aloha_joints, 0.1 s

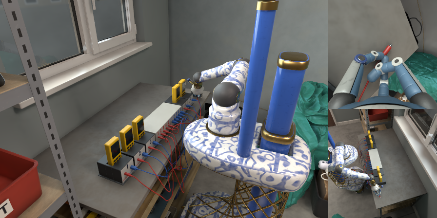R joints 96 83 64 88 58 -49 -23, 394 -577 775, 23 -56 -79, -84 -53 14, 7, tips 0 -4 143, -18 -10 95, -3 10 145. Torso joints 523. Base. Camera -128 922 1501, 42 -78 -47, -89 -46 -4
[1.677, 1.447, 1.113, 1.529, 1.004, -0.862, -0.408, 0.05, 0.000, -0.004, 0.143, -0.018, -0.010, 0.095, -0.003, 0.010, 0.145, 0.523, 0.000, 0.000, 0.000]

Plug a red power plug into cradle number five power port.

[1.676, 1.447, 1.113, 1.528, 1.004, -0.861, -0.408, 0.07, 0.000, 0.006, 0.136, -0.018, -0.010, 0.096, 0.005, -0.010, 0.136, 0.523, 0.000, 0.000, 0.000]
